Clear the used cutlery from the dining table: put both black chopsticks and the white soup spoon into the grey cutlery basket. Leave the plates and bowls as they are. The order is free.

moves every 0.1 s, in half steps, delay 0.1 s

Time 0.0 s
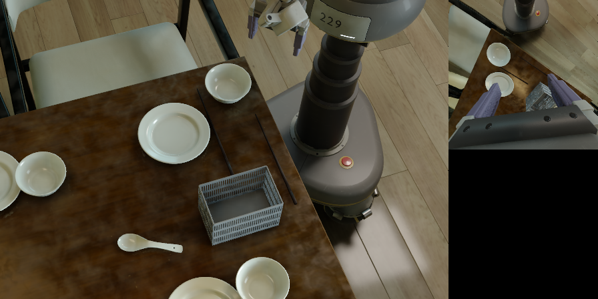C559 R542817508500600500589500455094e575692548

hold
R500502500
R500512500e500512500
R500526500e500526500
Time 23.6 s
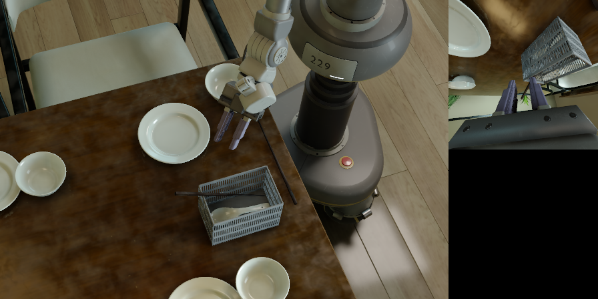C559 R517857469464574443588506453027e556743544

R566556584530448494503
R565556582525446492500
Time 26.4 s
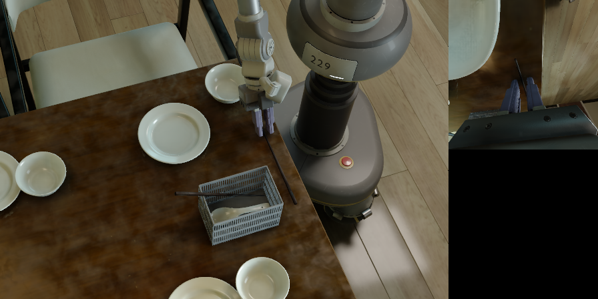C559 R542892498515588455595500531007e526765560

hold
hold
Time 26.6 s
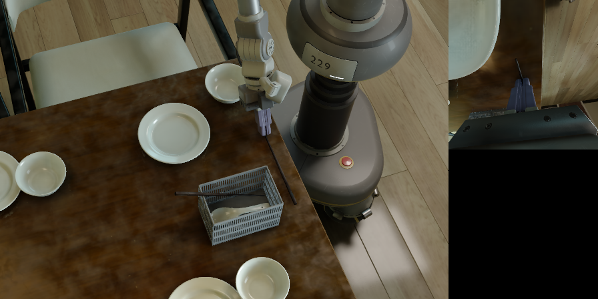C559 R542892498515588455595500531002e526764560

hold
R502478499
R503456497500502500500
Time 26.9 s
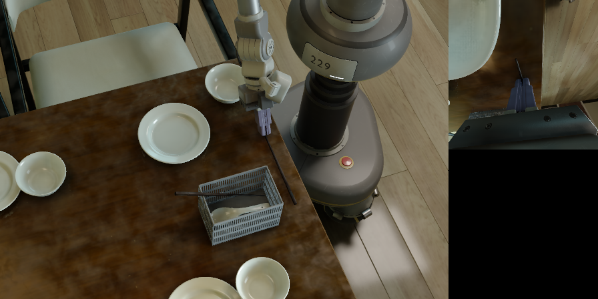C559 R542892498515588455595500531002e526765561

R504426490500504500500
R508408482500508500500
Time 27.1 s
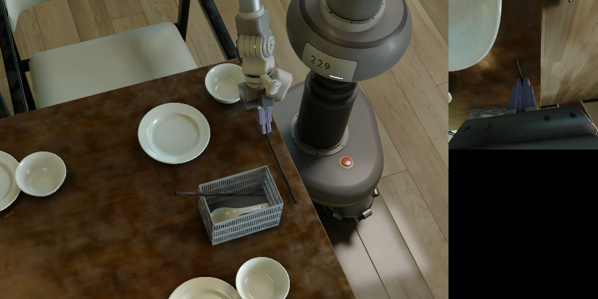C559 R542889498514588455595500531002e527763562

R516394464500514500500
R524388447500520500500
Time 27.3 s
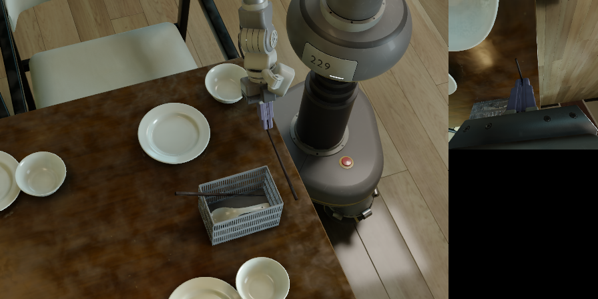C559 R543879496513588455596500528002e533755565

R533390427498528501500
R539398409497536499500
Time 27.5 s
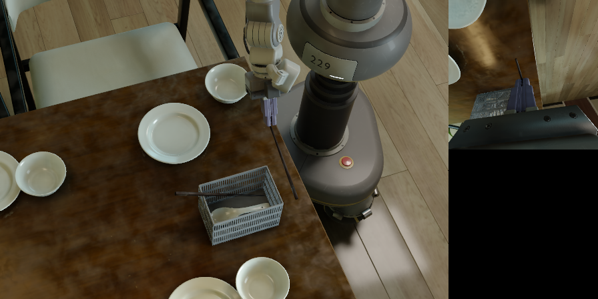C559 R545871491510589455598500521002e540748564

R544406399497546493500
R545412396499554486500
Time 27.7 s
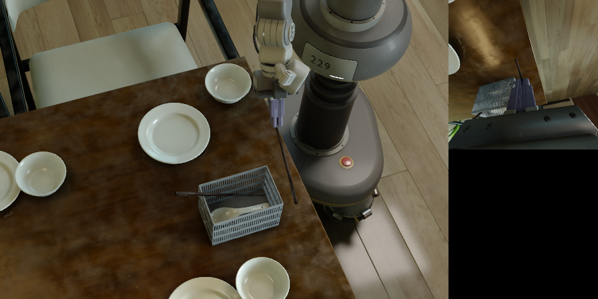C559 R548864484505588453599499510002e548742559

R544418401499562477500
R542422406499566470500
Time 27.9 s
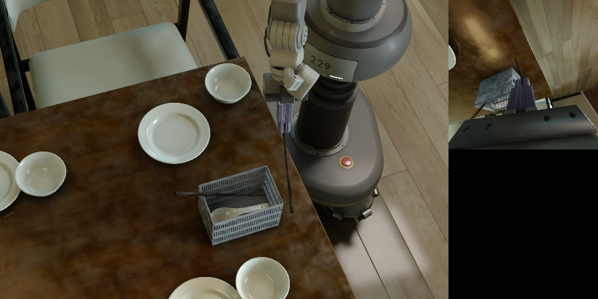C559 R550859478503588453600496499002e552740557

R541430415501566465500
R538436422500566463500
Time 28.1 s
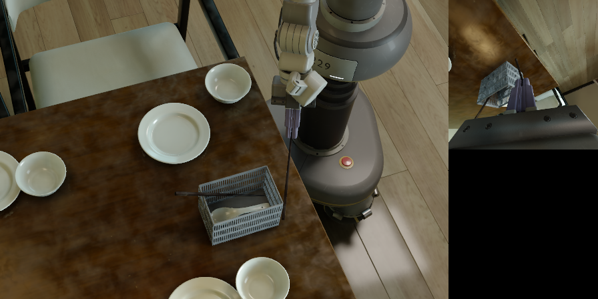C559 R554851469502588453596486477002e562736552

R535446430502566462500
R531456438503566464500
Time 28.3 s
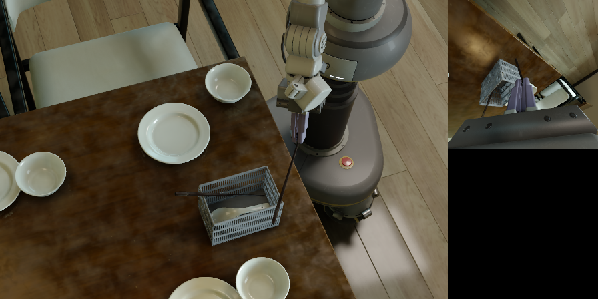C559 R556848464502588453591479464002e564736551

R525466445501566465500
R524474452502568467500
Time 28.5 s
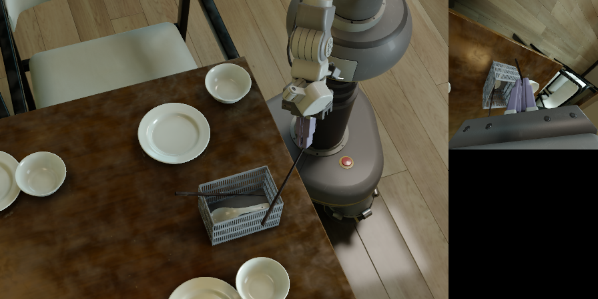C559 R558845459502588453580470448002e568735548

R520482458500568468500
R518488463500570468500
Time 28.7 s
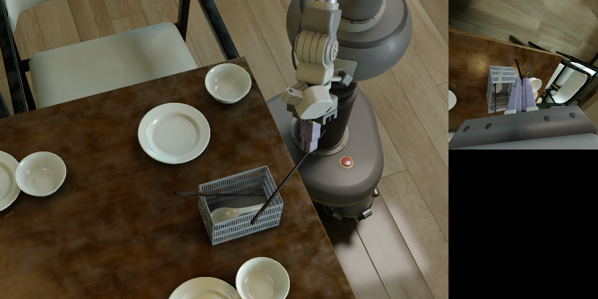C559 R560843456502588453567464435002e572735546

R515494468499568470500
R510500472500566472500
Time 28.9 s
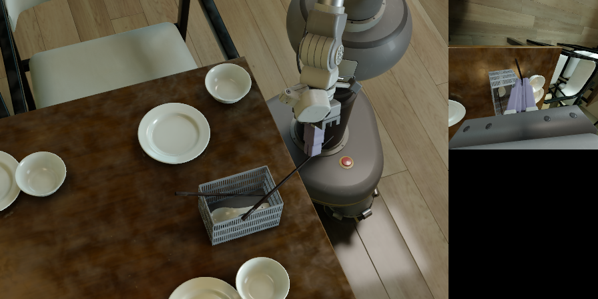C559 R561842453501588453550459424002e575735543

R508504477499558475500
R506506483498548479500
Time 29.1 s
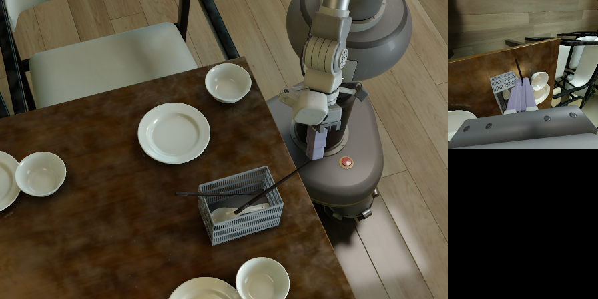C559 R562842450499588453528455415002e579735540

R504504490499532486500
hold
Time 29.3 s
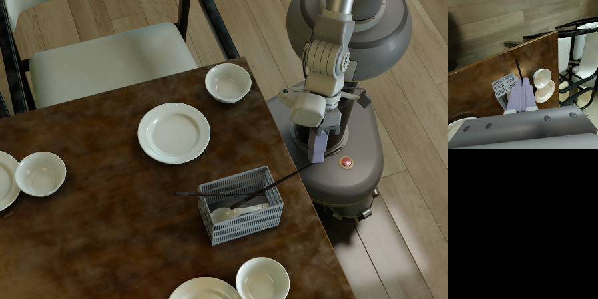C559 R563843449498588452519453413002e580735539

hold
R500500500500502500500
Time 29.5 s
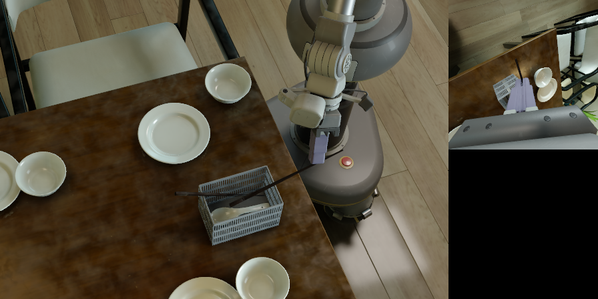C559 R563843449498588452513453413002e581735538

hold
hold
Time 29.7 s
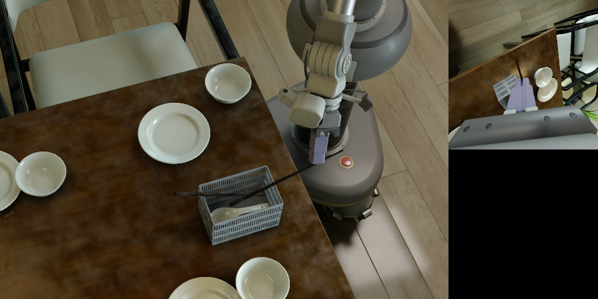C559 R563843449498588452513453413002e581735538

R486518497501500493500
R473536491505500485500
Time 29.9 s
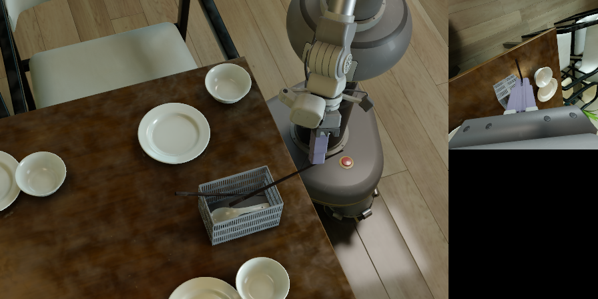C559 R563843449498588452513453413002e581735538

R455558484510500477500
R447568480510500472500
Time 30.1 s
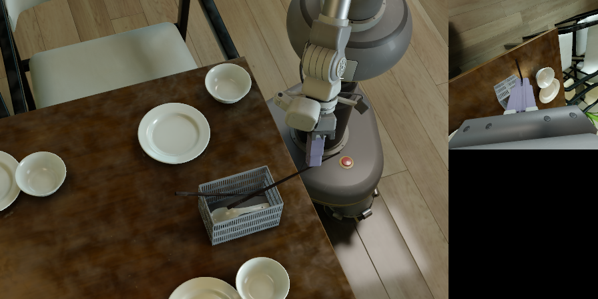C559 R560847448503589454510454412002e575738535

R445570481510500470500
R448566482509500473500
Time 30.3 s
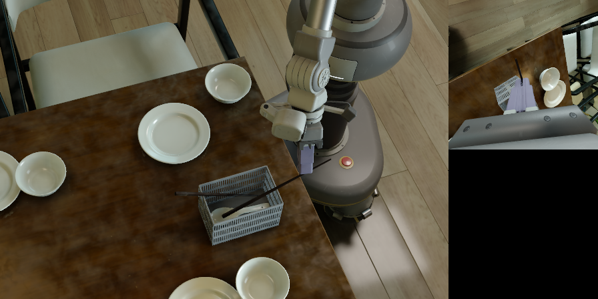C559 R557851446508590457508456410002e571741533

R457554485507500476500
R468542489506500483521
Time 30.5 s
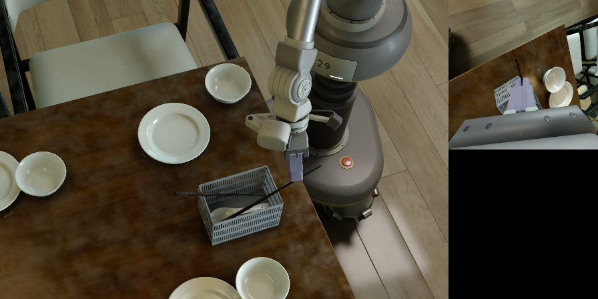C559 R552858445516590460504458409002e561749529

R480526493504500488500
hold
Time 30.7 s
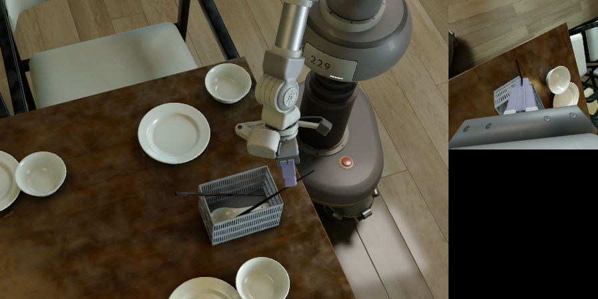C559 R550860444520590461502460409002e557752527

hold
hold
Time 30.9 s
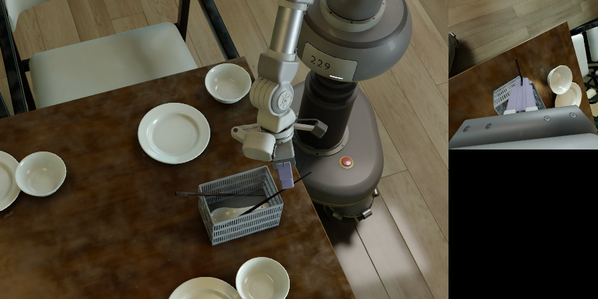C559 R549861444521590461502460408006e557752527

hold
hold
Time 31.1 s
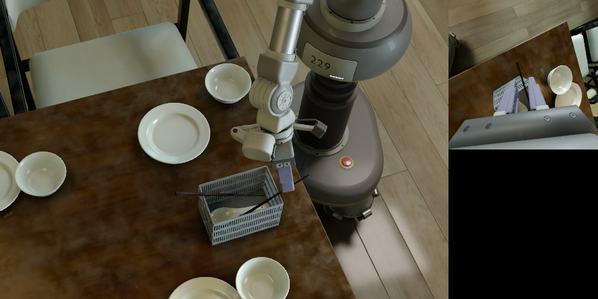C559 R549861444521590461502460408023e556753527

hold
R497476508499502503500
R495450515
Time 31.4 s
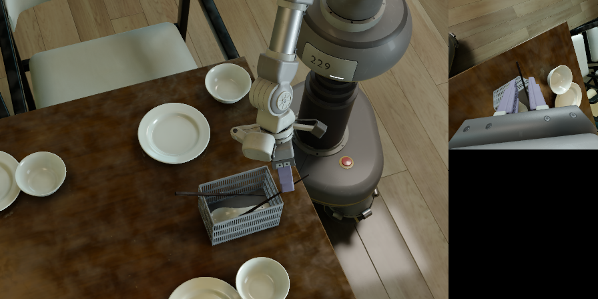C559 R549861444521590461502460408023e557752527

R494422528497502508500
R493406537494504513516
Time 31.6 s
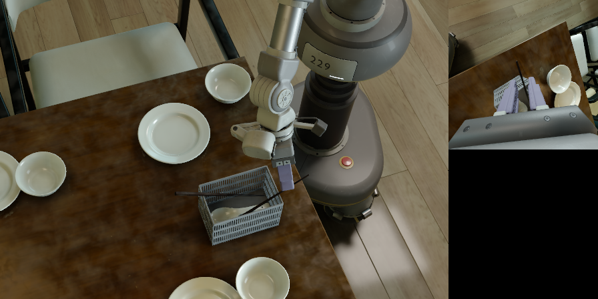C559 R549859445520590461502459409023e557751529

R495398547489506522500
R498396555487506527536
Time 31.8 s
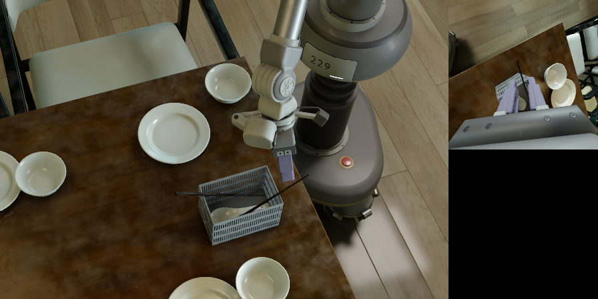C559 R548852447518590459502458409023e561746533

R500402558487508531500
R502414555487508531540
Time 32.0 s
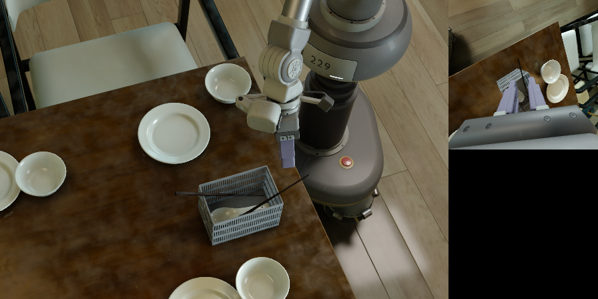C559 R548844451511589456503455411023e566740539

R503432546488508529537
R502448538488506524500
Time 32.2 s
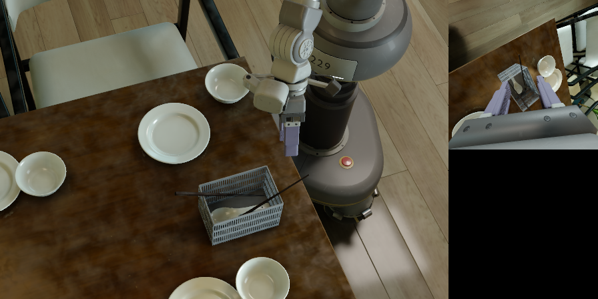C559 R548837455502588453505452412063e573734546

R501466525
hold
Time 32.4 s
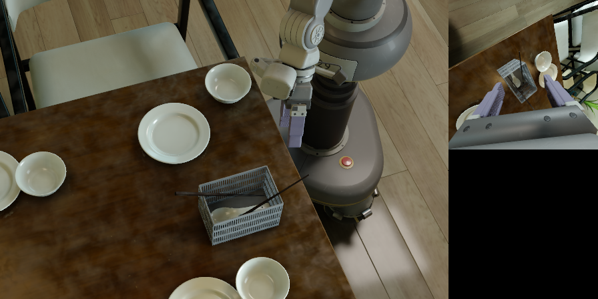C559 R548831459494586449507449414080e580730552

hold
hold
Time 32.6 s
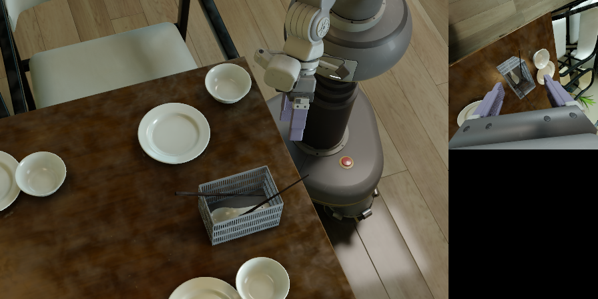C559 R548830460492585448508449415080e581730553

hold
hold
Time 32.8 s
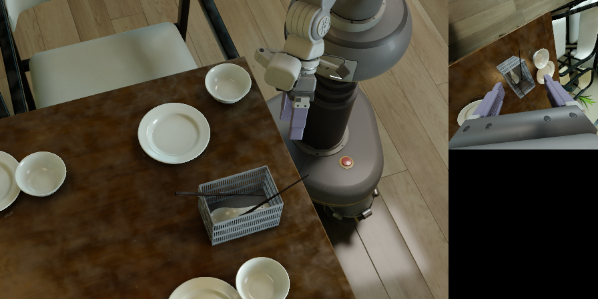C559 R548830460492585448508449415080e581730553

hold
hold
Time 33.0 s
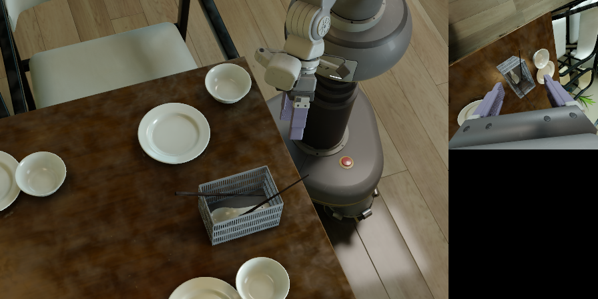C559 R549830460492585448508449415080e581730553

hold
hold
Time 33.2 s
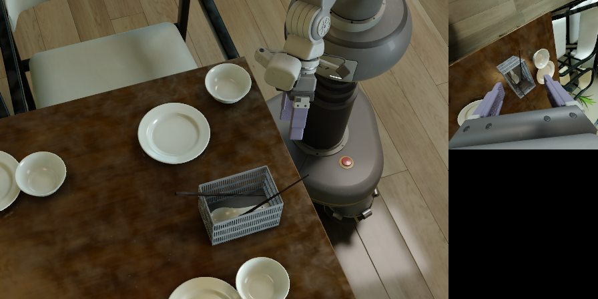C559 R548830460492585448508449415080e581730553

hold
hold
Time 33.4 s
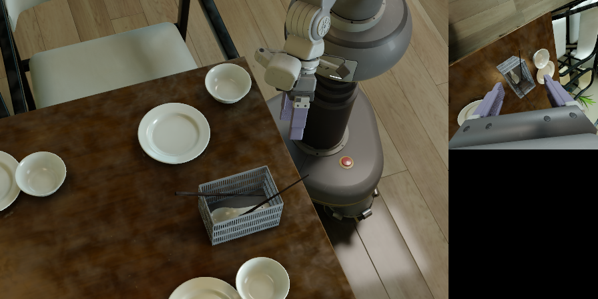C559 R548830460492585448508449415080e581730553

done
